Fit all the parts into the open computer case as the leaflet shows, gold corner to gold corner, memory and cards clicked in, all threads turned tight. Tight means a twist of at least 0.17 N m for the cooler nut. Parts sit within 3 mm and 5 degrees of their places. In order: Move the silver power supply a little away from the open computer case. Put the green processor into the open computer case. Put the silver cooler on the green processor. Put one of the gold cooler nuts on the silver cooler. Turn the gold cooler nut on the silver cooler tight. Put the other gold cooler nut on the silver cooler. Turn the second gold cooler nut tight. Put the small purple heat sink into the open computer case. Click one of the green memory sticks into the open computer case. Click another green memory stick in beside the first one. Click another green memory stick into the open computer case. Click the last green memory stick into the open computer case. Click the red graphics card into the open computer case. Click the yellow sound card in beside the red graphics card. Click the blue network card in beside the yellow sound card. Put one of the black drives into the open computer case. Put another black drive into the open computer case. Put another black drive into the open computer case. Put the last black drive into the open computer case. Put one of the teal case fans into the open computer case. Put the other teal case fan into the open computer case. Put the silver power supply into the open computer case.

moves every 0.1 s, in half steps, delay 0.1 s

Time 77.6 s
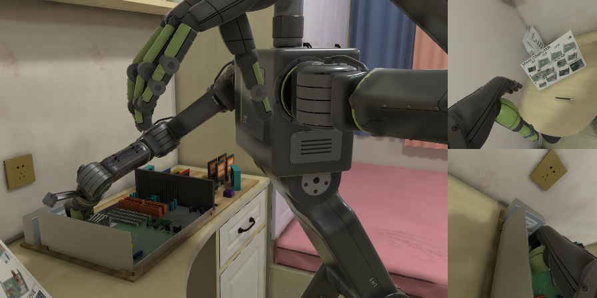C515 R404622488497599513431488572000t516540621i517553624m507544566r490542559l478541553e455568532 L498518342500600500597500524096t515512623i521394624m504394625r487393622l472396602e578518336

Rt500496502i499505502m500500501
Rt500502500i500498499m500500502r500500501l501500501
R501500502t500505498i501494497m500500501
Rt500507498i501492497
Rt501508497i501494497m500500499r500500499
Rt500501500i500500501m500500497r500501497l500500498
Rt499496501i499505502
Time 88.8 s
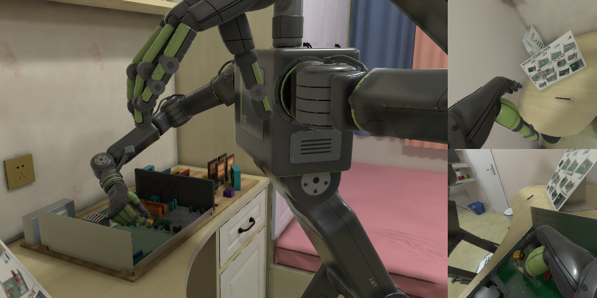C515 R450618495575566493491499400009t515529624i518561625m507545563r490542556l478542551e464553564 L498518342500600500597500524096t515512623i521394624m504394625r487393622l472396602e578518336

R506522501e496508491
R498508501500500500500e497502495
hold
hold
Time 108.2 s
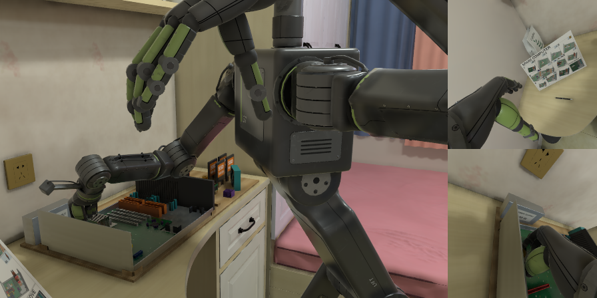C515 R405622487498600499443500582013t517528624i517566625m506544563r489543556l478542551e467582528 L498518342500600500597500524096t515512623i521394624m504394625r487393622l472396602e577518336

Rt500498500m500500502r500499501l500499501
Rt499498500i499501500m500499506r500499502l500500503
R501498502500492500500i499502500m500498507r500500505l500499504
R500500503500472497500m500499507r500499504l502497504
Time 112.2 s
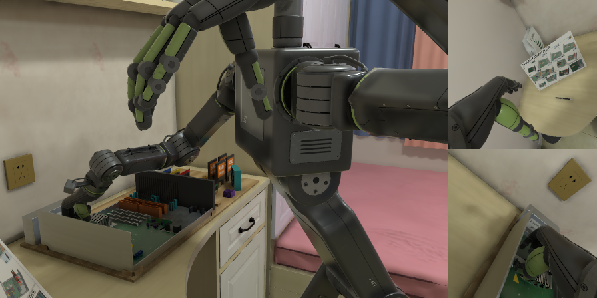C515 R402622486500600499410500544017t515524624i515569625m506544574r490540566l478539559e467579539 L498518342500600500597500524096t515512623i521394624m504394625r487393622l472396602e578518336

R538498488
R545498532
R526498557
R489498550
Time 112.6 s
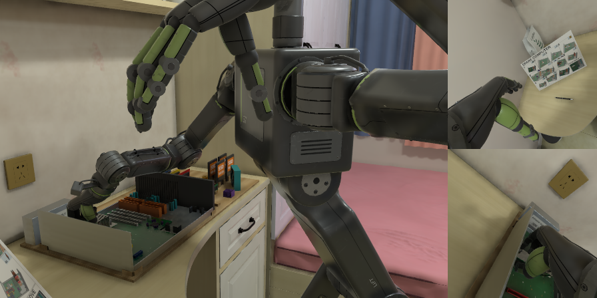C515 R409622488499600500410500544017t515524624i515569625m506544574r490540566l478539559e470580541 L498518342500600500597500524096t515512623i521394624m504394625r487393622l472396602e578518336

R463500517e484486502
R459498470
R476498446
R512498455
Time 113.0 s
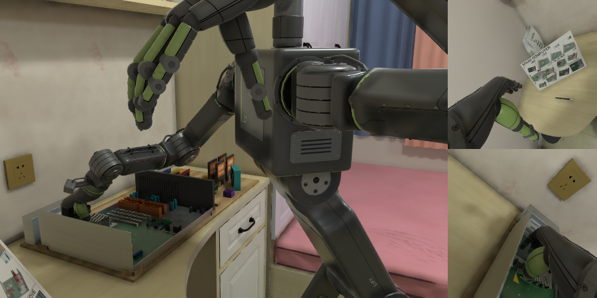C515 R402622486500600499410500544017t515524624i515569625m506544574r490540566l478539559e467579539 L498518342500600500597500524096t515512623i521394624m504394625r487393622l472396602e578518336

R538498488
R545498532
R525498559
R489500550
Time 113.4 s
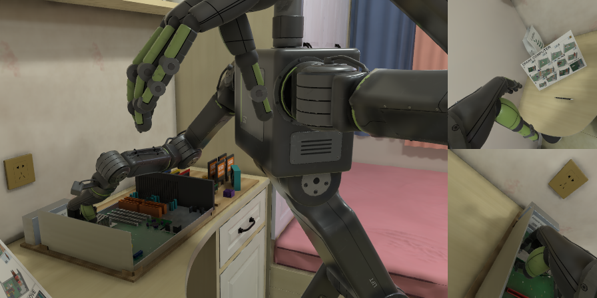C515 R409622488499600500410500544017t515524624i515569625m506544574r490540566l478539559e470580542 L498518342500600500597500524096t515512623i521394624m504394625r487393622l472396602e578518336

R464500516
R458498469
R475498444e470500448
R512498455
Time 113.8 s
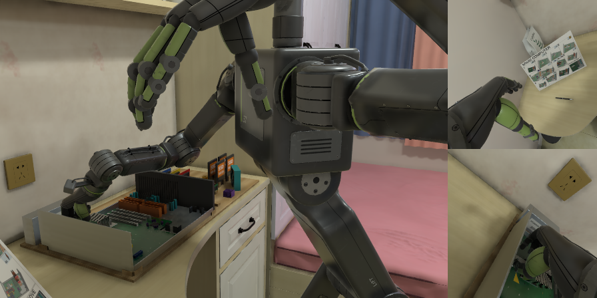C515 R402622487500600499410500544017t515524624i515569625m506544574r490540566l478539559e469579542 L498518342500600500597500524096t515512623i521394624m504394625r487393622l472396602e578518336

R538498488
R545498532
R528498559
R490500551
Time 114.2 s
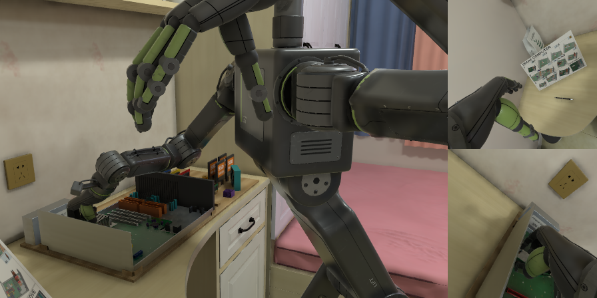C515 R409622488499600500410500544017t515524624i515569625m506544574r490540566l478539559e470580542 L498518342500600500597500524096t515512623i521394624m504394625r487393622l472396602e578518336

R463500517
R458498469
R475498444
R512498455
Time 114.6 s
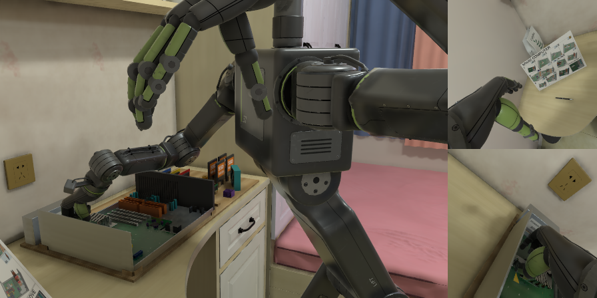C515 R402622487500600499410500544017t515524624i515569625m506544574r490540566l478539559e469579542 L498518342500600500597500524096t515512623i521394624m504394625r487393622l472396602e578518336

R538498488e507506503
R545498532e522498541
R528498559e524492554
R491500549
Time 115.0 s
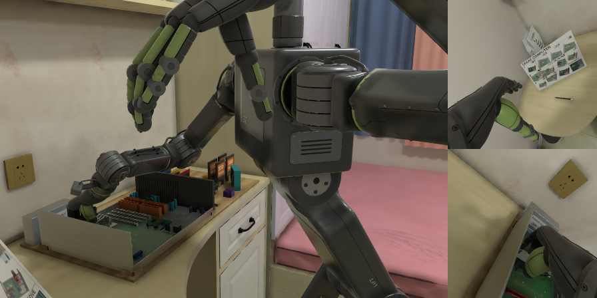C515 R409622488499600500410500544017t515524624i515569625m506544574r490540566l478539559e470580542 L498518342500600500597500524096t515512623i521394624m504394625r487393622l472396602e578518336

R463500517
R457498472
R476498446
R511498453
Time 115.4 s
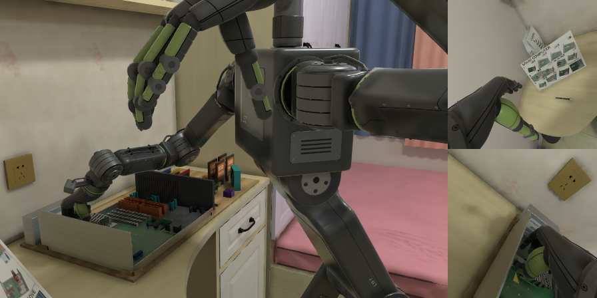C515 R402622487500600499410500544017t515524624i515569625m506544574r490540566l478539559e468578542 L498518342500600500597500524096t515512623i521394624m504394625r487393622l472396602e578518336

R537498486
R545498532
R528498559
R490498551e504484536
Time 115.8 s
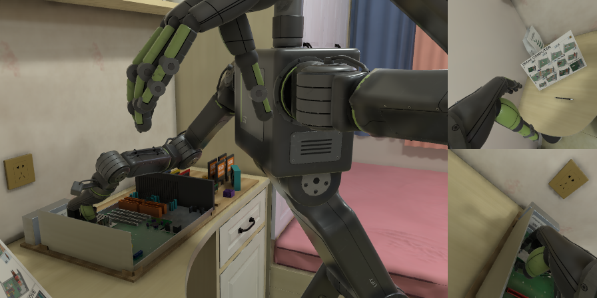C515 R409622488499600500410500544017t515524624i515569625m506544574r490540566l478539559e470580541 L498518342500600500597500524096t515512623i521394624m504394625r487393622l472396602e578518336

R463500517e484486502
R458500469e471496459
R475498444
R512496455
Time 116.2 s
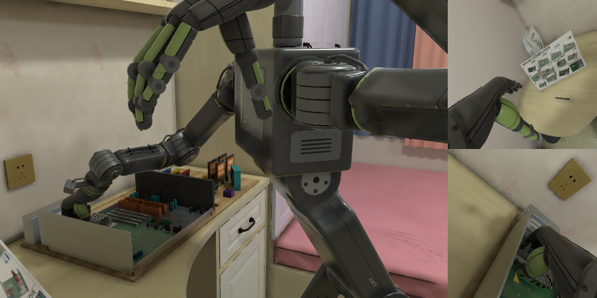C515 R402622487500600499410500544017t515524624i515569625m506544574r490540566l478539559e468578542 L498518342500600500597500524096t515512623i521394624m504394625r487393622l472396602e578518336

R533498477
R524498493
hold
R501500502
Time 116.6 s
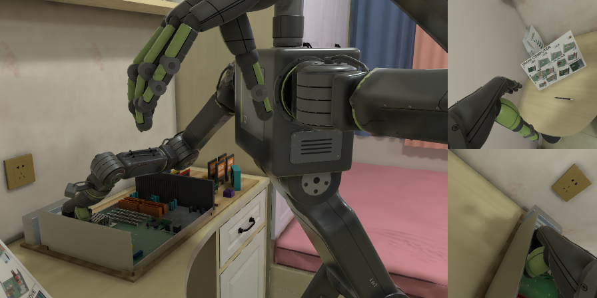C515 R406622482499600499410500544017t515524624i515569625m506544574r490540566l478539559e468580538 L498518342500600500597500524096t515512623i521394624m504394625r487393622l472396602e578518336

hold
R507500513
R520498542
R519498560
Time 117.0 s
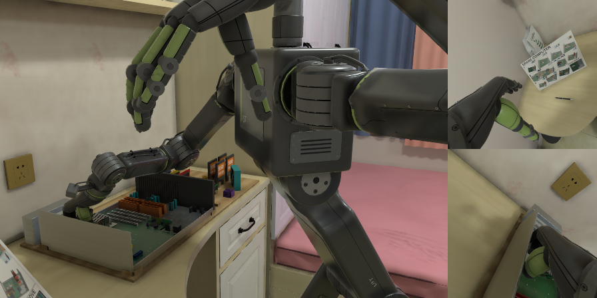C515 R407622484500600499410500544017t515524624i515569625m506544574r490540566l478539559e468580538 L498518342500600501597500524096t515512623i521394624m504394625r487393622l472396602e578518336

R492498550
R466498517
R457498471
R475498444
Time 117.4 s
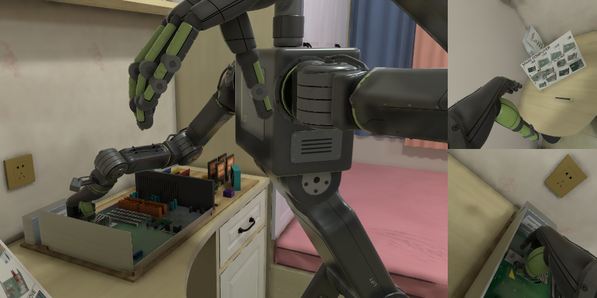C515 R404622491500600499410500544017t515524624i515569625m506544574r490540566l478539559e470578545 L498517343500600500597500524096t515512623i521394624m504394625r487393622l472396602e578518336

R511498453e488506467
R538498488
R545498532
R528498559
